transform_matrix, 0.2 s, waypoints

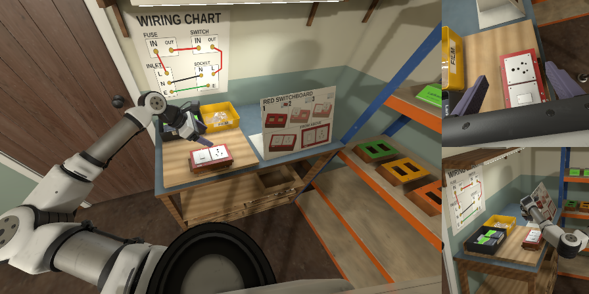R 678 -3 202, 12 -66 -74, -98 -17 -1, 88. Base. Camera 249 -9 601, 67 -8 -74, -12 -99 0
matrix: 0.122 -0.985 0.123 0.678 -0.733 -0.173 -0.658 -0.003 0.670 -0.010 -0.743 0.202; gripper: 0.088
base: 0.000 0.000 0.000

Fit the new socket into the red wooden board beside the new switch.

done
